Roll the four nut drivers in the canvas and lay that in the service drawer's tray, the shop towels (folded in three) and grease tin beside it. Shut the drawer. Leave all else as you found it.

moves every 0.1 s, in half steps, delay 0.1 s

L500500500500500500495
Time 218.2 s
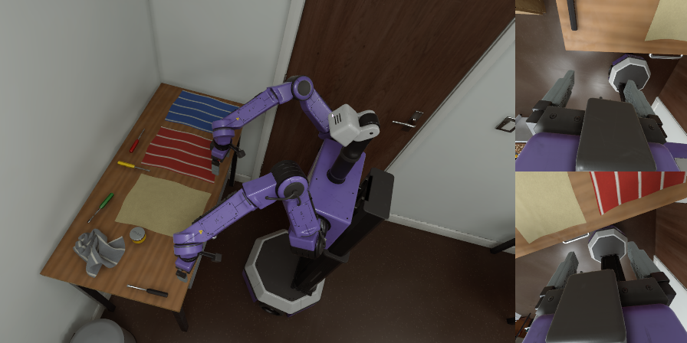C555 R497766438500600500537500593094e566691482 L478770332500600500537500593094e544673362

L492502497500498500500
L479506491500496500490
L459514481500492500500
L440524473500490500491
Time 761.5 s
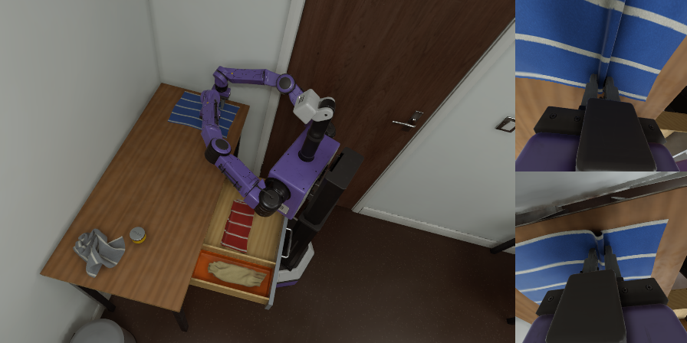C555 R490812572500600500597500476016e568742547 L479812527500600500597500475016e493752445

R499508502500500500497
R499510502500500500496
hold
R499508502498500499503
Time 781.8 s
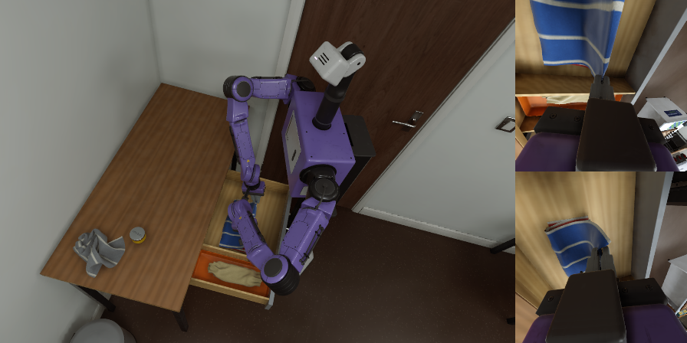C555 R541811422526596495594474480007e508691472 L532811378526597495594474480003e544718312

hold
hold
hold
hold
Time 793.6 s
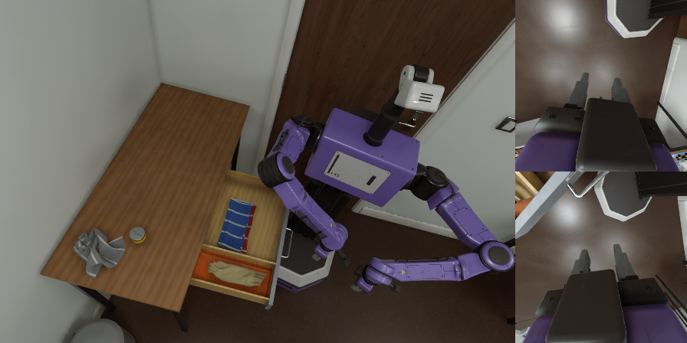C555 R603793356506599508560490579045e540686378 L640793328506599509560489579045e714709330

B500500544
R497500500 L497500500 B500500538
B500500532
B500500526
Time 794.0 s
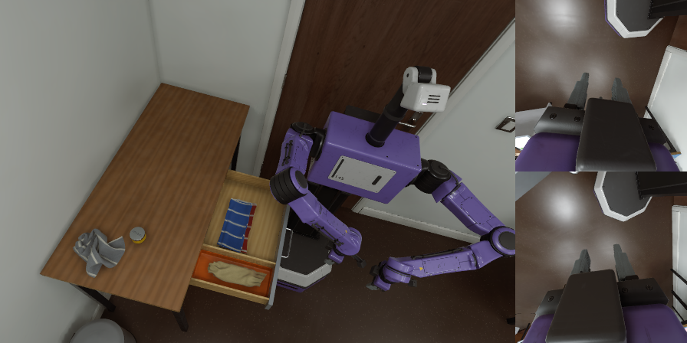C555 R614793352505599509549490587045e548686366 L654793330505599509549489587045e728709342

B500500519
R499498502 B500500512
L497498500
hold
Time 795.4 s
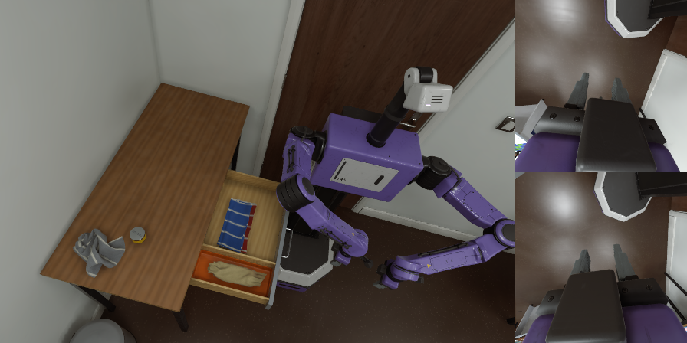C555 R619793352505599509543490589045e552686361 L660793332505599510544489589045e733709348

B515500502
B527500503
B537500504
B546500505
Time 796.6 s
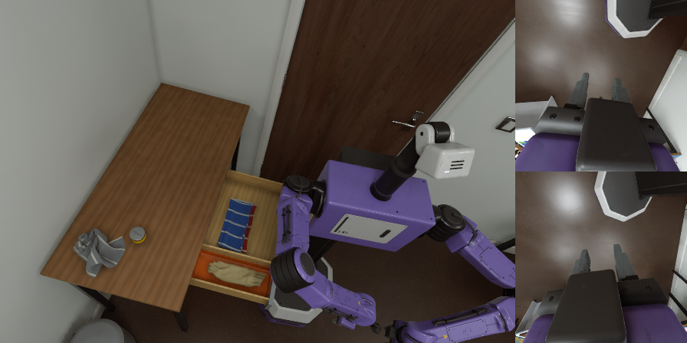C555 R613793295504599510540489591045e545686302 L654793277504599510540489591045e727709296

B556500506
B548500504
B539500503
B529500504
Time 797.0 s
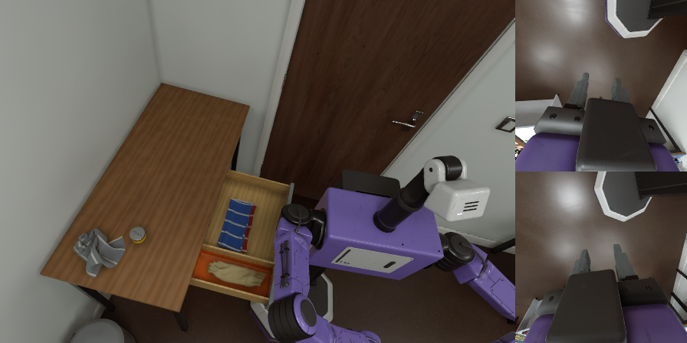C555 R611793271504599510538489592045e543686277 L653793253504599510538489592045e725709274

B519500502
hold
B502500496
B501500489
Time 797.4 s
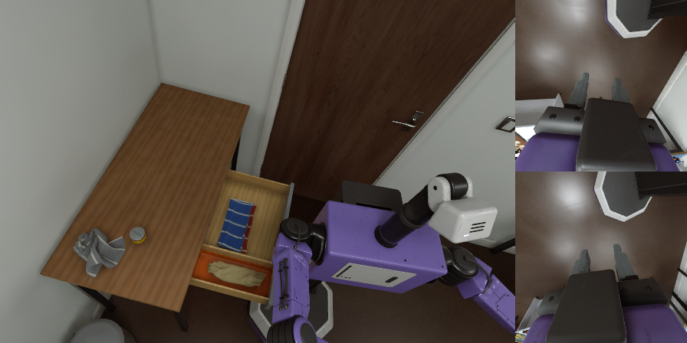C555 R610793262504599510537489592045e543686268 L652793245504599510537489592045e724709266

B502500479
B504500471
B506500463
L497500498 B507500456
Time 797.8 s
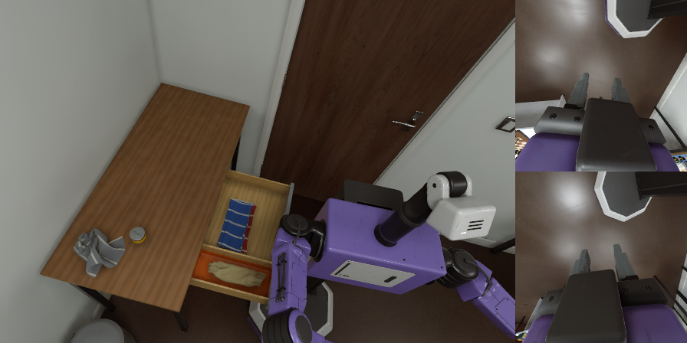C555 R606793262504599509542490590045e539686271 L647793243505599510542489590045e720709260

R497500500 B507500449
B508500442
B509500436
L497500500 B510499431
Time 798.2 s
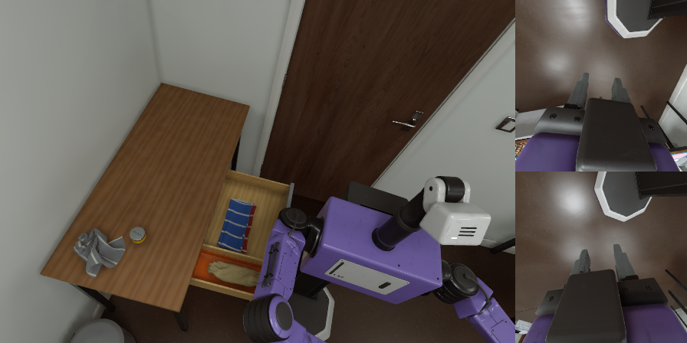C555 R593793262506599509555490583045e528686280 L631793236506599509555489583045e706709243

B511499427
L497500500 B512499423
B512499420
B513499417
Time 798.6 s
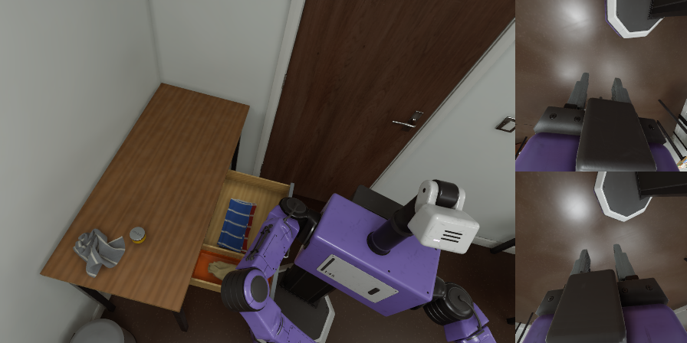C555 R575793264507599507571490569045e515686296 L606793231508599507571489569045e680709222

B513499415
B513499415
R499500502 B513499415
B513499416
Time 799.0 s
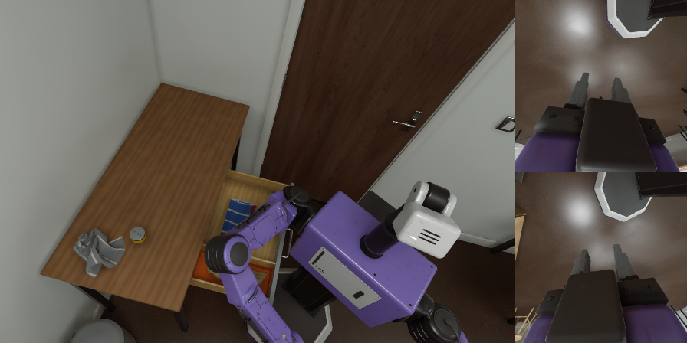C555 R554793272509599505586489550045e504686317 L577793232509599505586489550045e646709205

B512499417
B511499420
B511499424
B511499428
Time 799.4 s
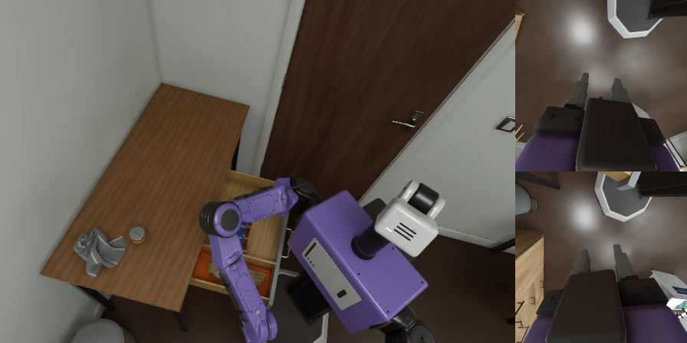C555 R537793284510599503596489527045e500686341 L549793240511599503596489527045e610709197

B511499433
B509499438
B508499444
R503498500 B507499451
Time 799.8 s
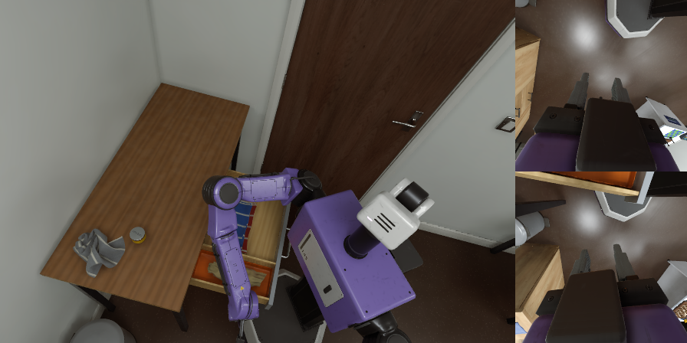C555 R525793297511599501599489508045e500686360 L528793252511599501599489508045e579709197

L503498500 B507499459
B505500466
B504500474
R501500498 L501500498 B503500482
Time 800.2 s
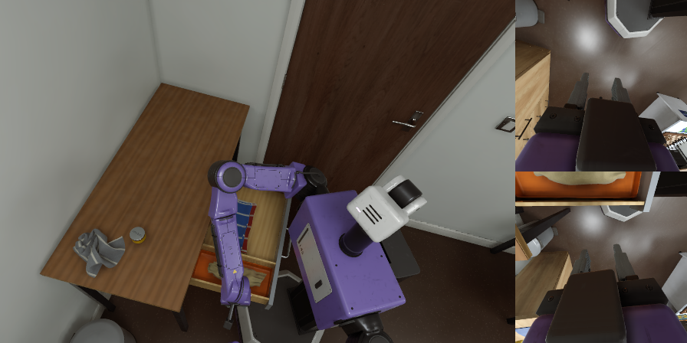C555 R519793307511599499599489495045e502686372 L517793261511599499599489495045e560709200

R501500498 L504500498 B501500490
B503500492
B513500483
L497500500 B528499467
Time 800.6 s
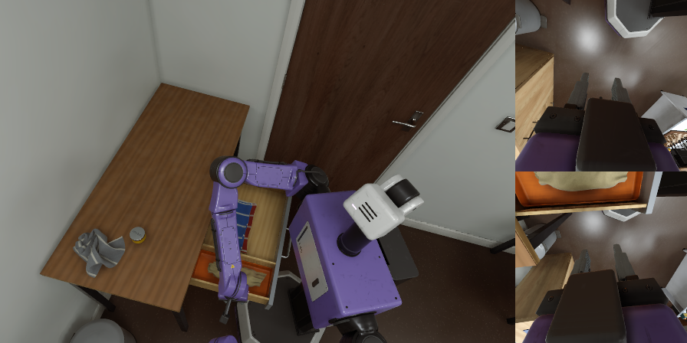C555 R518793310510599499599490491045e503686376 L514793264511599499599489491045e554709201

B541498452
B550497441
B554497436
L499500504 B553497436
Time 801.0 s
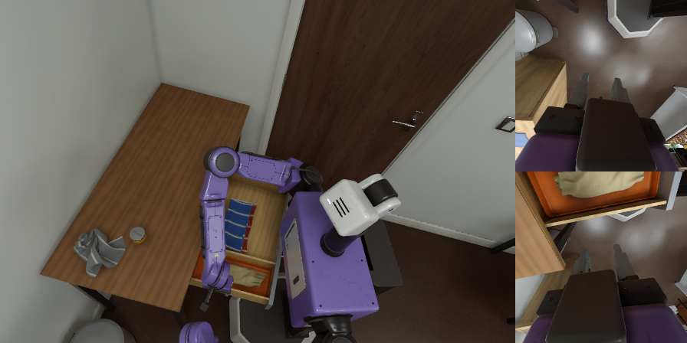C555 R501793319510599498597490478045e495686386 L490793274510599498597490478045e522709207

B548497441
B539498452
B527499468
L505498497 B513499486
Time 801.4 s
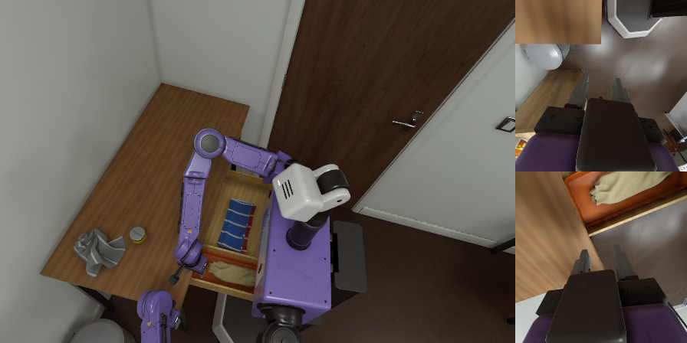C555 R480793335510599496592489461045e486686402 L462793293510599496591489461045e482709221

hold
R509496495
hold
L499500502
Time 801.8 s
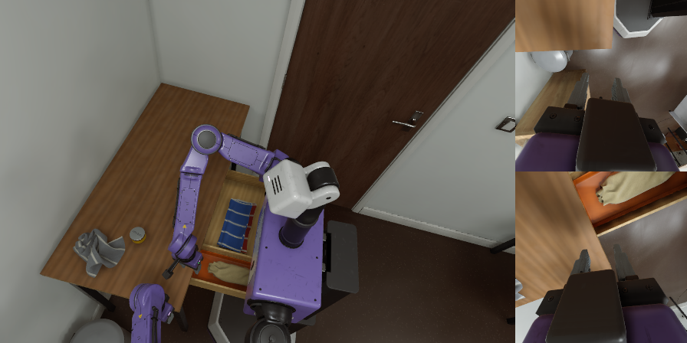C555 R477793337510599496591490459045e485686404 L459793295510599496591489459045e477709223

hold
hold
hold
hold
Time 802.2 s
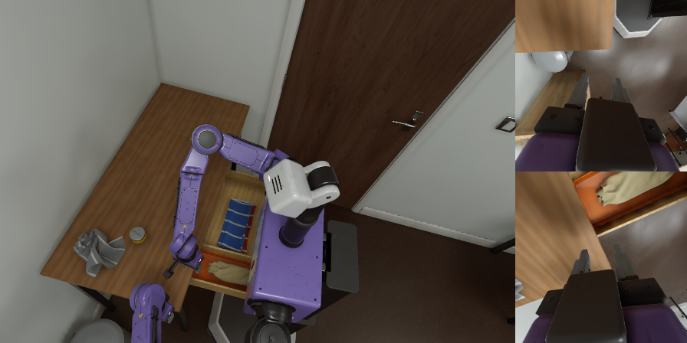C555 R477793337510599496591489459045e485686404 L458793296510599495591489459045e477709223

R495494503502502501500 L496494499502504501500 B500500500
R485488509502506501500 L485488503502508501500
R466476517502514504500 L469476507502518504500
R454466523503520505500 L458466508503526505500
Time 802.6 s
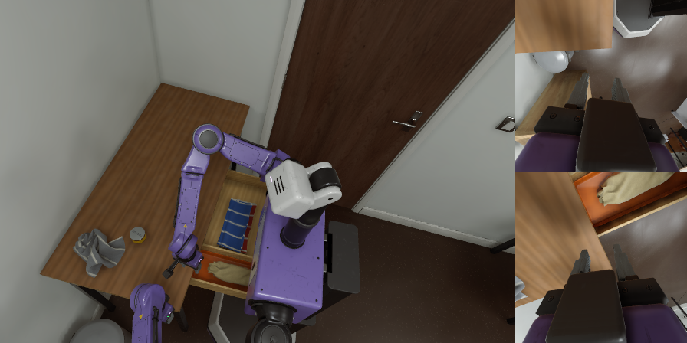C555 R476792338509600496590490458045e485685405 L458792296509599496590490457045e477708223

R444458530504524508500 L450458509505532507500
R440454532504526508500 L443454508505534507500
R435452531505526507500 L440452512505536507500
R434452529505526507500 L440452512505536507500e494496508
